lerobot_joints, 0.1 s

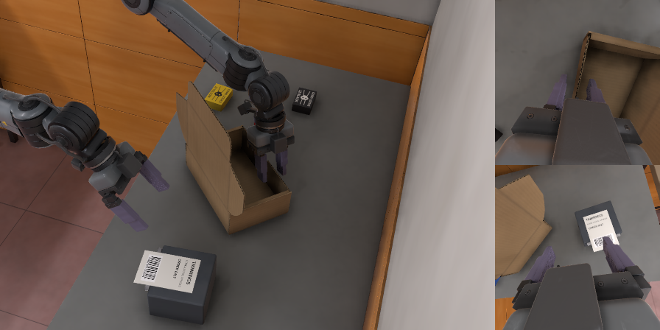R joints -20 -9 8 124 -6 -63 -6, 441 -260 176, 65 0 -76, 0 -100 0, 94. L joints 35 -13 -12 42 -9 -66 -20, 618 12 57, 17 -17 -97, -70 -71 0, 41. Torso joints 548. Camera 787 -932 1092, -16 66 -73, 95 30 6
{"right_j1.pos": -20.1, "right_j2.pos": -8.6, "right_j3.pos": 7.8, "right_j4.pos": 124.1, "right_j5.pos": -5.7, "right_j6.pos": -63.4, "right_j7.pos": -6.3, "right_grip.pos": 100, "left_j1.pos": 35.3, "left_j2.pos": -12.6, "left_j3.pos": -11.9, "left_j4.pos": 41.6, "left_j5.pos": -8.6, "left_j6.pos": -66.1, "left_j7.pos": -19.6, "left_grip.pos": 43, "t1.pos": 547.9}

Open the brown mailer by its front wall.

{"right_j1.pos": -20.1, "right_j2.pos": -8.7, "right_j3.pos": 7.8, "right_j4.pos": 124.1, "right_j5.pos": -5.7, "right_j6.pos": -63.4, "right_j7.pos": -6.3, "right_grip.pos": 100, "left_j1.pos": 35.3, "left_j2.pos": -12.6, "left_j3.pos": -11.9, "left_j4.pos": 41.6, "left_j5.pos": -8.6, "left_j6.pos": -66.1, "left_j7.pos": -19.6, "left_grip.pos": 1, "t1.pos": 547.9}
